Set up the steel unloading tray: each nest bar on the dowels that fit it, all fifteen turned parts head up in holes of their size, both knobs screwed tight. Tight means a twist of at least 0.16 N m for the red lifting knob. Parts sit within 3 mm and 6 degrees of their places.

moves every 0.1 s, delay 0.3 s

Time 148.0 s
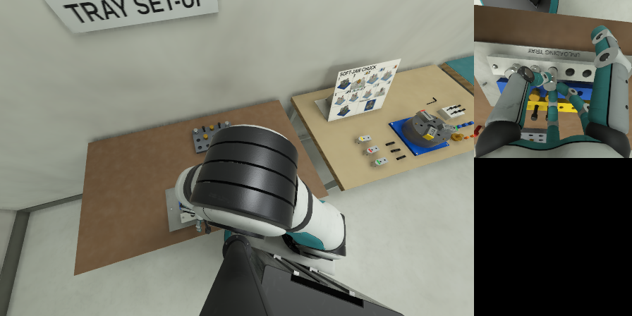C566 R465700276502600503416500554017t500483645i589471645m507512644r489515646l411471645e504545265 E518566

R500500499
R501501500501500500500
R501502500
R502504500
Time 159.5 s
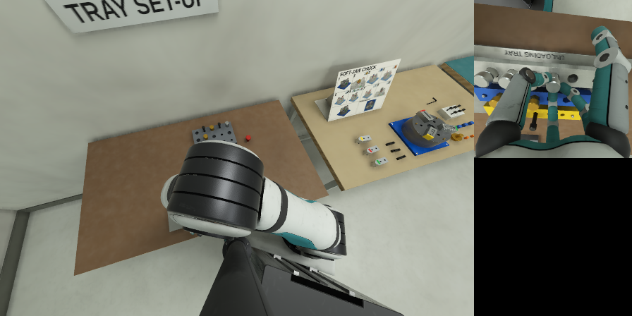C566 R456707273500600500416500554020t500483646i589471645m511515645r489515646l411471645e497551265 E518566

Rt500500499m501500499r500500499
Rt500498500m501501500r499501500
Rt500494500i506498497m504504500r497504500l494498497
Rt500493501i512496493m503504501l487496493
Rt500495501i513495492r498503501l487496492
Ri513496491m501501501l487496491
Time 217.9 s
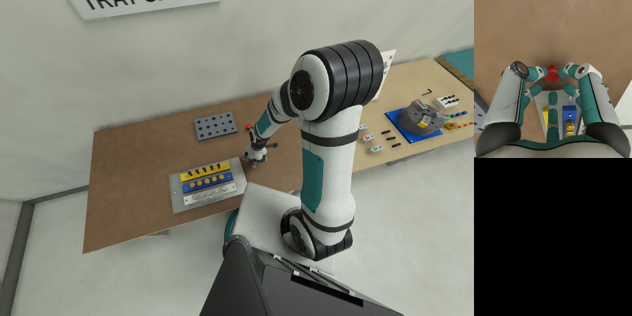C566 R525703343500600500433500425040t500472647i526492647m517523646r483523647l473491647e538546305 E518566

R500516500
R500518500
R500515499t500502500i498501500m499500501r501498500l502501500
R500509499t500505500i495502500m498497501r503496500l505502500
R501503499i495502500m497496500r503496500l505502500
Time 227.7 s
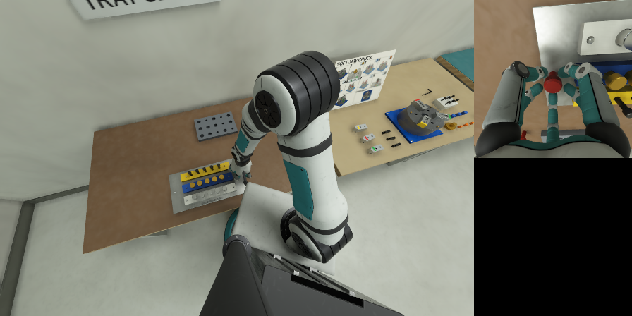C566 R507708326500600500414500551039t500472646i526492646m516523646r484522646l474492646e524548300 E518566

R501499499500449500500
R500499499500449500500
R500499499500449500500
R501499499501449500500
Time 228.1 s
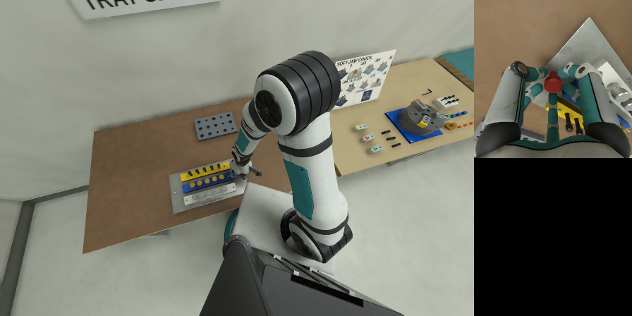C566 R507708326500600500401500486039t500472646i526492646m516523646r484522646l474492646e524548301 E518566

R501499499501449500500
R501499499500449500500
R501499499500449500500
R501499499500449500500
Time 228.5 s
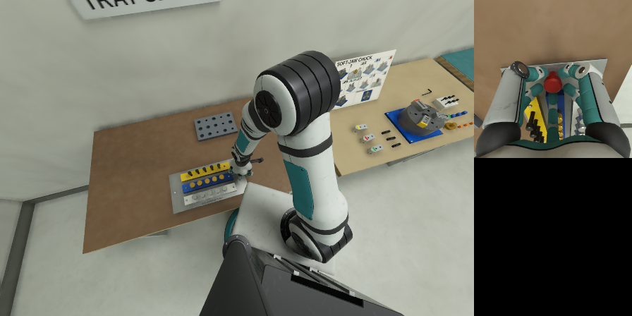C566 R507708326500600500446500416039t500472646i526492646m516523646r484522646l474492646e524548300 E518566

R501499499500454500500t500503500i497501500m499498500r502498500l502500500
R501499499500465500500t500505500i496501500m498497500r503496500l504501500
R501499499500478501500i496501500m498497500
Rt500505500i495501500m498497500r503496500l504501500
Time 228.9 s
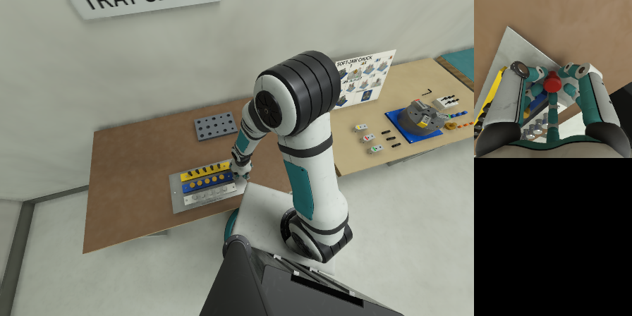C566 R507708326500600500510500401039t500472646i526492646m516523646r484522646l474492646e524548300 E518566

R501499499500498500500t500500501i496501500m497497500l504501500
Rt500499500m497497500r500499500l499500500
Rt500505497i494502497m497496498r504495497l505502497
R501500499500510500500t500514493i483506490m491487491r511485490l517506490
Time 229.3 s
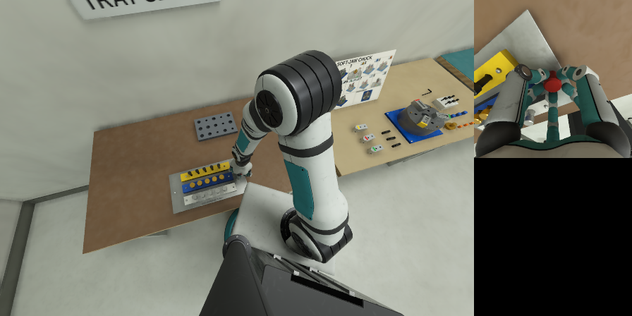C566 R507708326500600500537500407030t500477647i522493647m514519646r487518647l478493647e524548300 E518566

R500500500500530500500t500517492i479507487m489484488r514481487l521507488
R500499499500546500500t500517491i478508486m488483488r514480486l522507487
R501499499500551500500t500518490i476508485m487482486r514479484l523506486
R501499499500551500500t500520488i473509481m484480483r516476481l526507483
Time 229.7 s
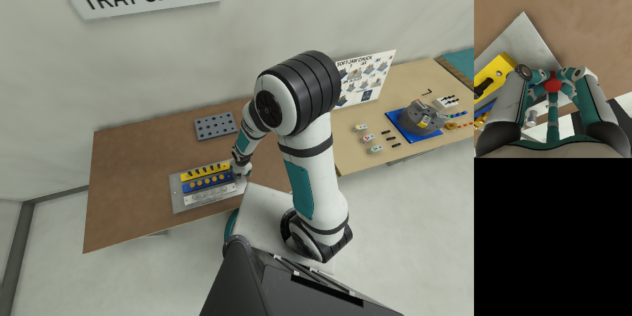C566 R507708326500600500517500402026t500478646i520494646m512516645r488517646l479494645e524548300 E518566

R501499499500551500500t500522487i471509479m483477481r517474479l529508481
R501499499500552500500
R501498499500552500500i470509479m483477481r518473478l529508480
R501498499500551500500
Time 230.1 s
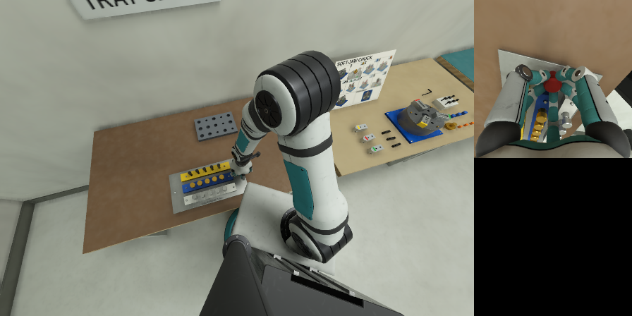C566 R507708326500600500452500412025t500479646i520494646m512516645r489517646l480494645e524548300 E518566

R501499499500551500500
R501499499500552500500
R502498499500552500500
R502499499500551500500i471509479m483478481r517473478l529507481
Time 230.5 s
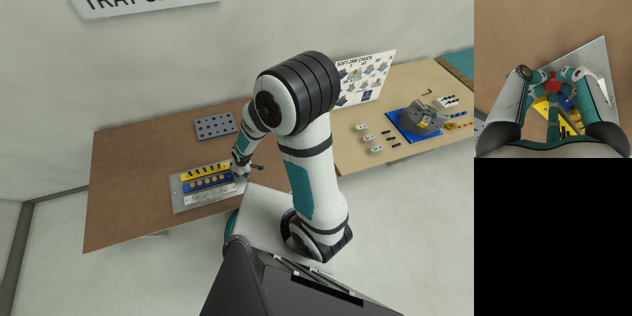C566 R507708326500600500402500480025t500479646i520494646m512516645r489517646l480494645e524548300 E518566

R501499499500551500500
R501498499499552500500
R502499499500552500500
R502499499500551500500
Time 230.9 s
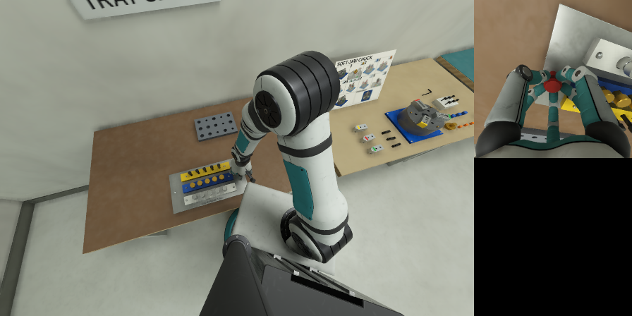C566 R507708326500600500416500554025t500479646i520494645m512517645r489517646l480494645e524548300 E518566

R502498499500551501500
R502499499500552500500
R501499499500552500500
R501499499500551500500
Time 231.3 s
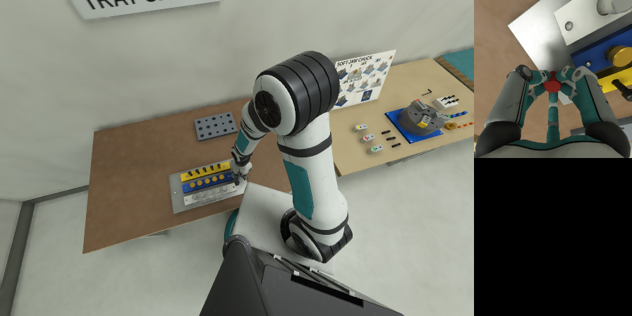C566 R507708326500600500477500597025t500479646i520494646m512516645r489517646l480494645e524548300 E518566

R502499499500551500500
R501499499500552500500
R501499499500552500500
R501499499500551500500
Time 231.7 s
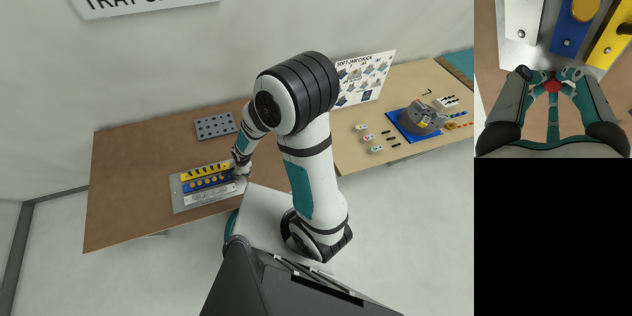C566 R507709326500600500543500590025t500479646i520494646m512516645r489517646l480494645e524548301 E518566

R501499499500551500500
R501499499500552500500
R501499499501552500500t500516491i479507487m487484488r512480486l521505488
R501499499501551500500t500505498i493502497m496495497r504494497l507502497
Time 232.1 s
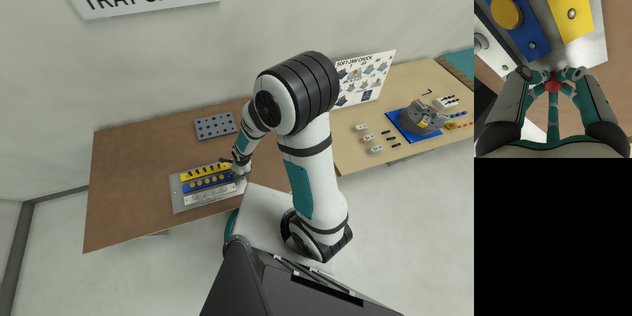C566 R507709326500600499594500534025t500479646i520494646m512516645r489517646l480494645e524548301 E518566

R501499499500549500500t500499500i501500500m501500500r500501500l500501500
R501499499500542500500l499500500
R501499499500531500500m500501500
R501499499500514500500t500500499i500500499r499500499l500499499
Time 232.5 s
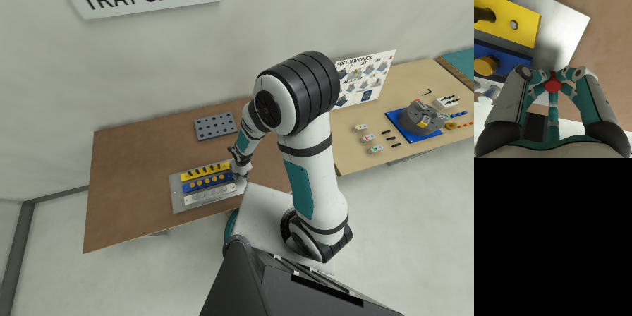C566 R507708326500600500587500451028t500477646i521493646m513517645r488518646l479494646e524548301 E518566

R501499499500497500500t500497499i503500499m501503499r498502499l498498499
R501499499500475500500r497502499l498498499
R501499499500458500500i502499500m501502500r498502500l498499500
R500499500500450500500t500499501i502499501m501501501r498502501
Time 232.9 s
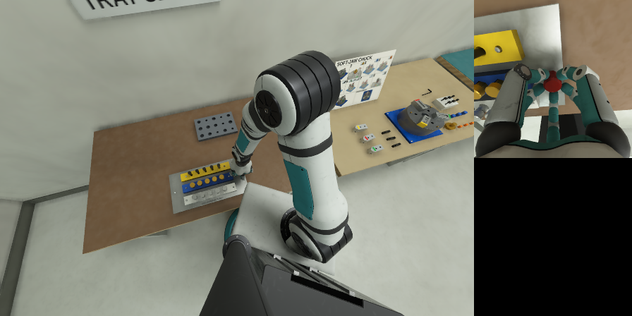C566 R507708326500600500571500430030t500476646i522493646m513518645r488519646l477494646e524548300 E518566

R500500500500449500500t500499501i502499501m501502501l498500501
R501500499500449500500t500499501i502499501m501502501r498501501l498499501
R501499499500449500500m501502501
R501499499500449501500t500499500m501501501
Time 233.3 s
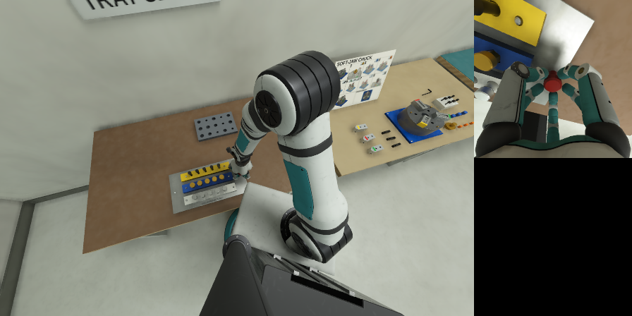C566 R507708326500600500599500484036t500473646i525492646m515521645r485521646l475492645e524548301 E518566

R500499499500449501500r500501500
R501499499500449500500
R501499499501449500500
R501499499500449500500
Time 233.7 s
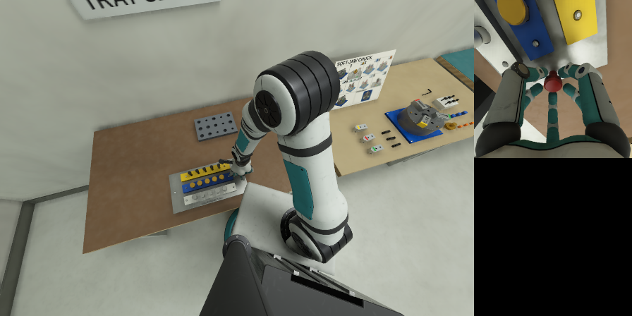C566 R507708326500600500582500557039t500472647i526492646m516522646r484522646l474491646e524548301 E518566

R500499499500449500500
R500500500500449500500
R501500499500449500500
R501499499500449500500
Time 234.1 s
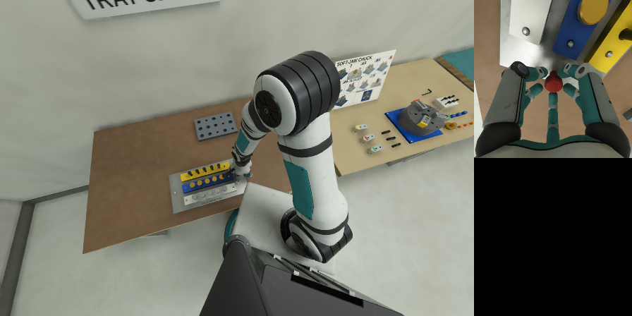C566 R507708326500600500509500600039t500472646i526492646m516522646r484523646l474491646e523548300 E518566

R501499499500449500500
R501499499500449500500
R501499500500449500500
R501499500500449500500
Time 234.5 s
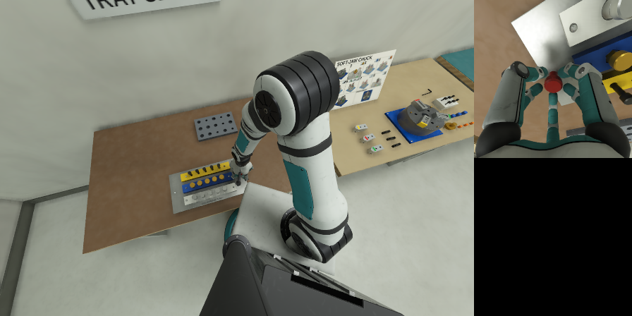C566 R507708326500600500445500584040t500472646i526492646m516522646r484523646l474491646e523548301 E518566

R500499499500449500500
R500499499500449500500
R501499499500449500500
R501499499500449501500
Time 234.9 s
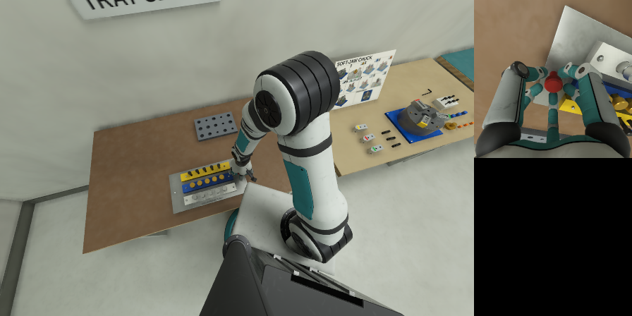C566 R507708326500600500402500522040t500472646i526492646m516522646r484523646l474491646e524548301 E518566

R501499499500449501500
R501500499501449500500
R501500499501449500500
R500499499500449500500
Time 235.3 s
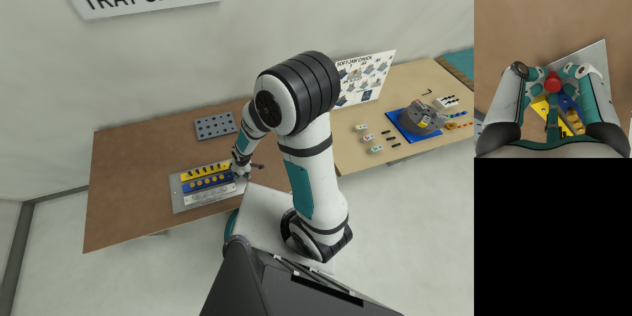C566 R507708326500600500415499448040t500472646i526492646m516522646r484523646l474491646e524548301 E518566

R501499499500449500500
R501499499500449500500
R501499499500456500500t500504500i497501500m498497500r502497500l502501500
R500499500500468500500t500505500i496501500m497496500r502496500l504501500
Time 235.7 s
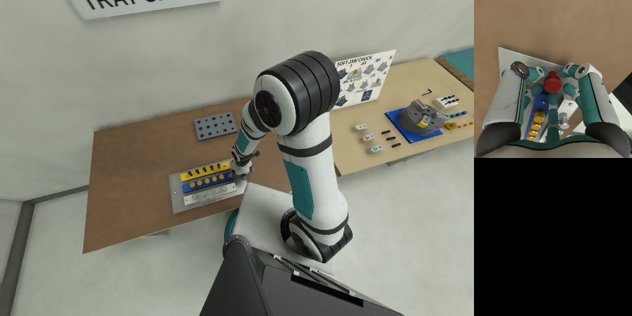C566 R507708326500600500475500403040t500472646i526492646m516522646r484523646l474491646e524548301 E518566

R501499500500481500500t500505500i495501500m497496500r502496500
R501499499t500505500i495501500m497496500r503496500l504501500
Ri496501500m498497500l504501500
Rt500501499i499501499m499499499r501499499l501501499
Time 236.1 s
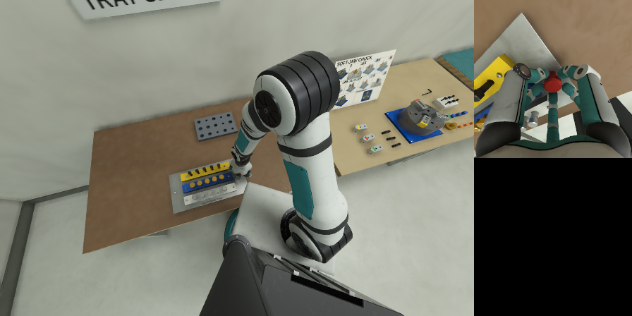C566 R507708326500600500534500406031t500477647i523493647m514519647r486519646l477492646e524548301 E518566

Rt500510494i487505492m492488492r508488492l513505493
R501500499500513500500t500517490i477508485m486480485r514480485l522508486
R501499499500534500500t500519489i475508484m484479484r515479484l525508484
R501499499501547500500t500522487i471510480m481475480r518475480l529509480
R501499499501551500500t500523486i471510479m481475479r518474479l530509479
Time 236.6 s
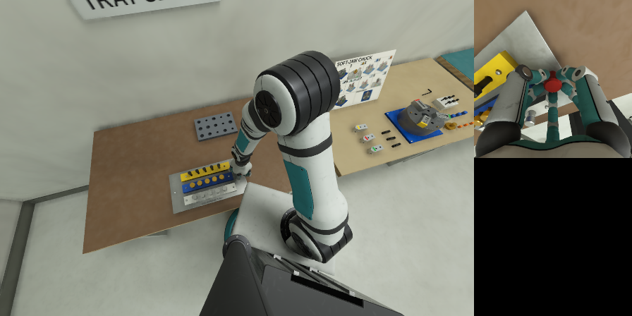C566 R507708326500600500535500406027t500478646i520493646m512517646r487518646l478493646e524548301 E518566

R500498499500551500500m481475478r518474478
R500498499500551500500
R501498499500551500500r518474479
R501498499500551500500
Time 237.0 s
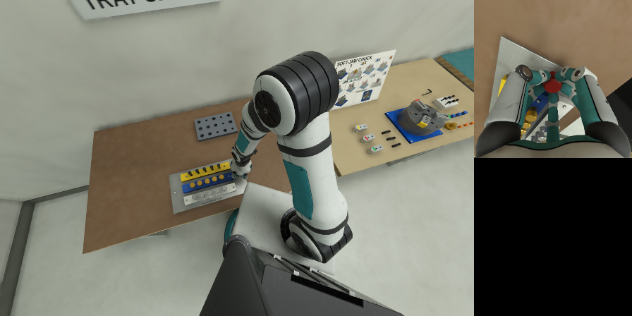C566 R507709326500600500465500406025t500479646i519494645m512516645r488517645l479494645e523549301 E518566

R501498500500551500500
R501498500500551500500
R501498500500551500500
R501498500500551500500
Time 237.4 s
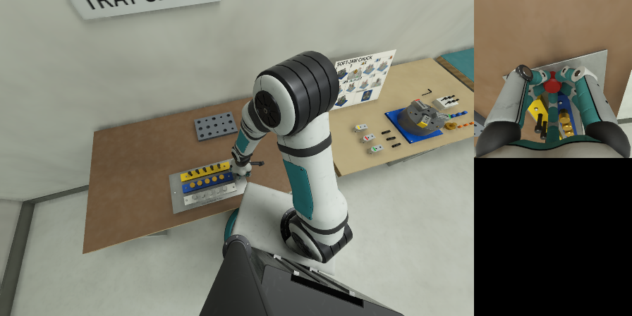C566 R507709326500600500414500448025t500480645i519494645m512516645r488517645l479494645e523549301 E518566

R501498500500552500500
R501498500500552500500
R502499500500551500500i471509480m481475479r517474479l530507479
R502499499500551500500
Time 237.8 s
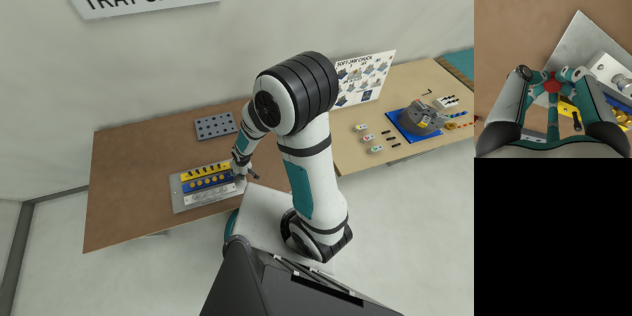C566 R507709326500600500403500522025t500480645i519494645m512516645r488517645l479494645e524549301 E518566

R502498499500551500500
R502498499500551500500
R502499499500551500500
R502499499500551500500
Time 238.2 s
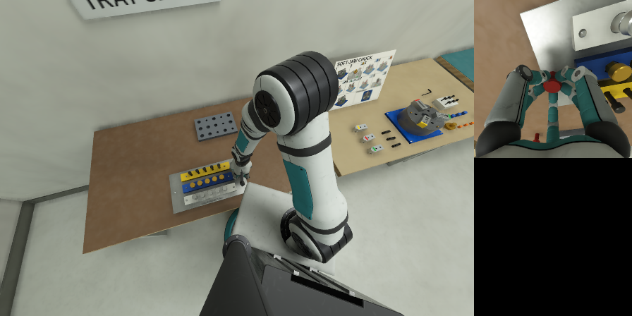C566 R507709326500600500454500589025t500480645i519494645m512516645r488517645l480493645e524549301 E518566

R502498499500551500500
R502499499500551500500
R502499499500551500500
R502498498500551500500
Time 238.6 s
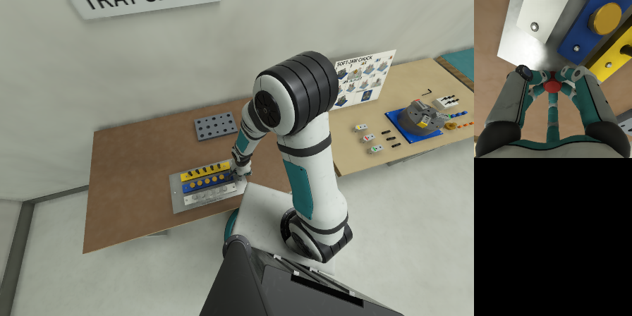C566 R507709326500600500520500598025t500479646i519494645m512516645r488517645l480493645e524549301 E518566

R502499498500551500500
R502499498499551500500
R501499498499551500500
R501499498500551500500t500514492i482506489m488485489r510483489l519505489
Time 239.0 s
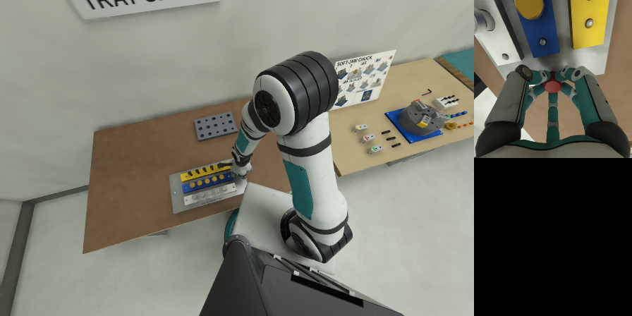C566 R507709326500600500582500557025t500479646i519494645m512516645r488517645l480493645e524549301 E518566

R501499498500551500500t500502499i497501499m498497499r502497499l504501499
R501499498500549500500t500499500i501500500m501500500r500501500l499500500
R501499499500540500500
R501499499500527500500t500500499m500501499r499500499l500500499
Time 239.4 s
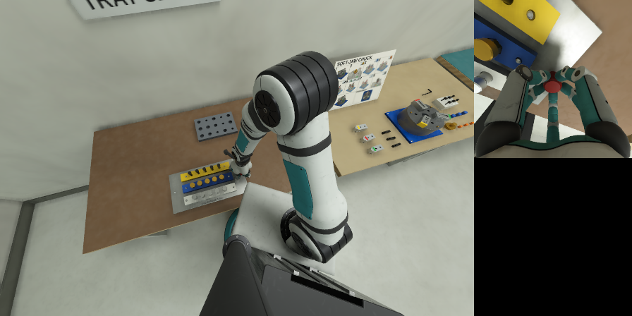C566 R507709326500600500599500484025t500479646i519494645m512516645r488517645l479493645e523549301 E518566

R501499499500511500500t500500499i500500499r499500499l500499499
R501499499500493500500t500497500i503500500m501503500r498502500l498499500
R501499499500471500500t500497500m501503500r498502500l497498500
R500499499500456500500i502500500m501502500l498499500
